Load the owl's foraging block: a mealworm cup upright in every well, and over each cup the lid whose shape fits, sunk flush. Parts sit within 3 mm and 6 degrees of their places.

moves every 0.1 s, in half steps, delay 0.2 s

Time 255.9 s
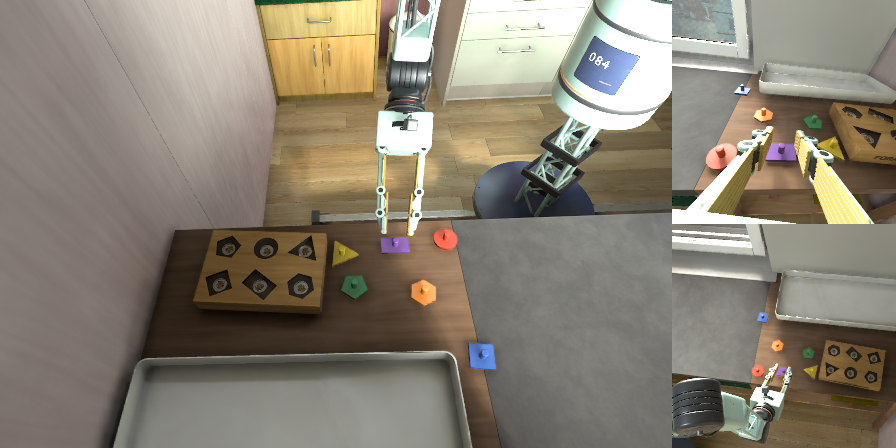C557 R527679364492554416400500510044e549516440

hold
hold
hold
R499522492
R498542486
R498542486
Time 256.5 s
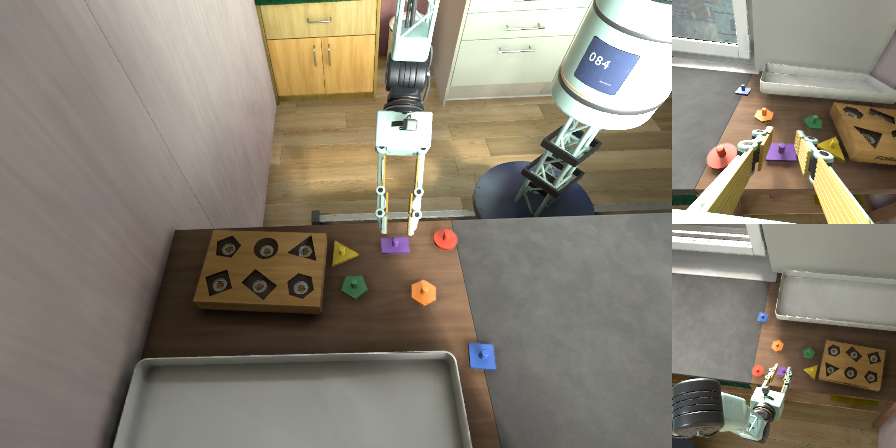C557 R526679364492554416400500509044e549516440

R499522492
R500510497502500501500
hold
hold
hold
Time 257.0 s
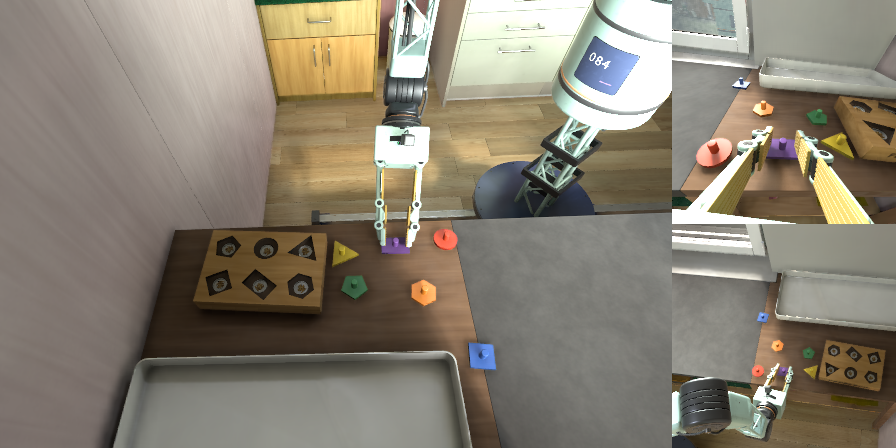C557 R526687361493555416400500509044e547523437

R500500500500500500463
hold
hold
hold
hold
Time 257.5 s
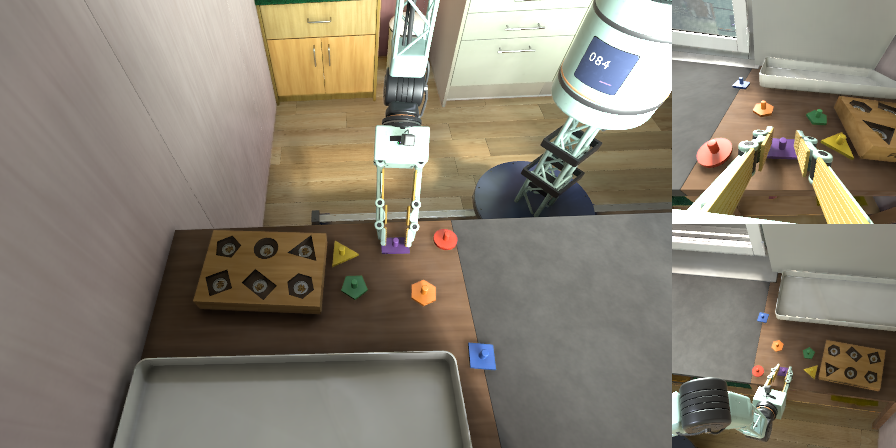C557 R526686361493555417400500509036e547523437

hold
hold
hold
R500496500
R497476497500502500500
R488456496500504500500
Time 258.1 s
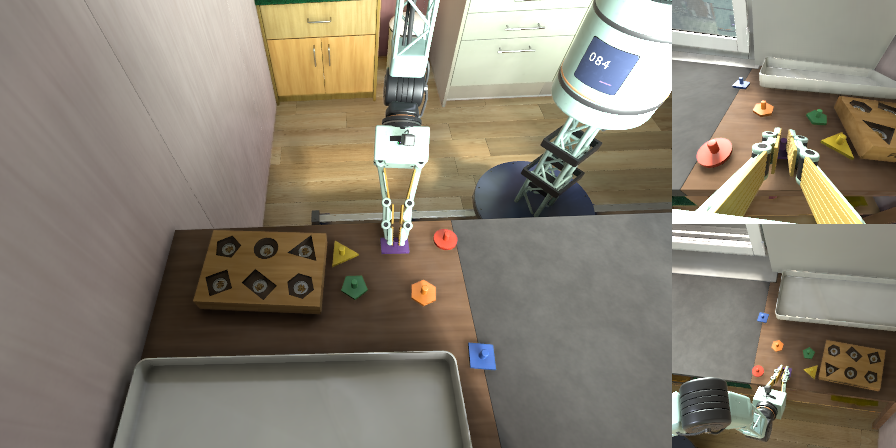C557 R526686361493555417400500509012e547523437

R467440487503510497500
R443436478504516495500
R421450467504520495500
R405466465504524495500
R398484461503530497500
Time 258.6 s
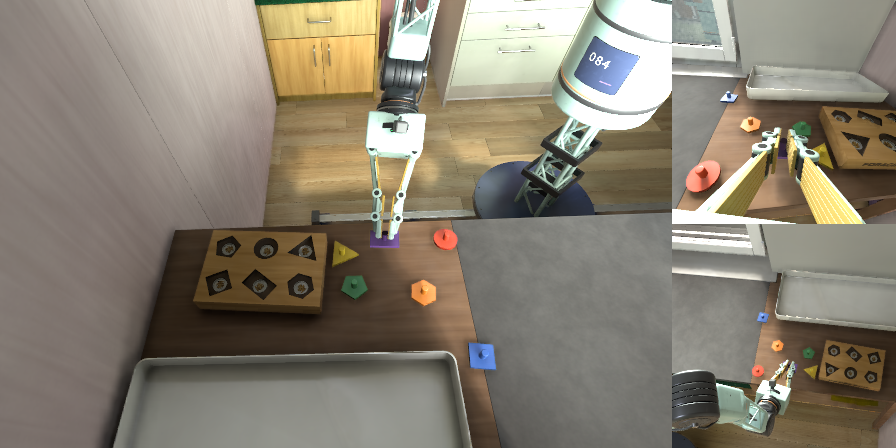C557 R517673358487556418402503518012e552512437

R398492461503532497500
R396498460503534497500
R396498460504534495500
R395498462505536497500
R396500460505534497500
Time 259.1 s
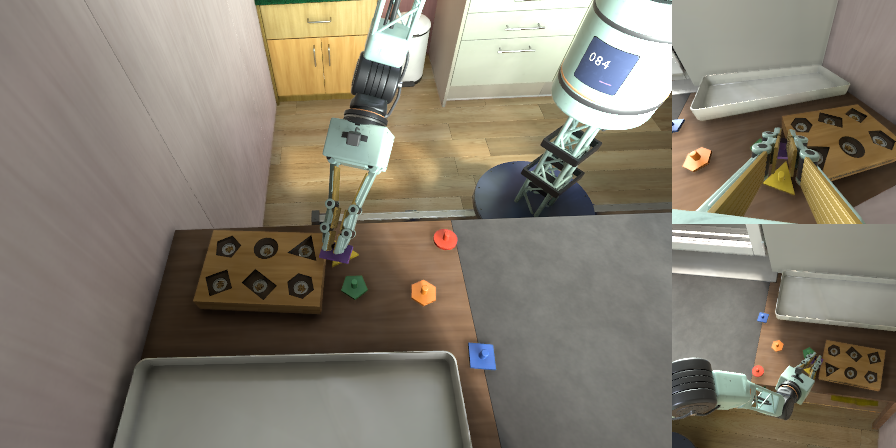C557 R490670347472560425409509541012e555510430

R396502460504532498500
R400502461504530498500
R411504464503524500500
R426508471502520501500
R451512481500514503500
